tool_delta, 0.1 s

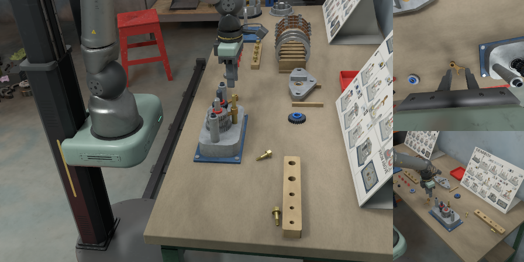R 53 562 1110, 0 100 0, -27 0 -96, 32. Camera 638, -5 55 84, 100 9 0

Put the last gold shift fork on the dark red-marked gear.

R500485516500500495500
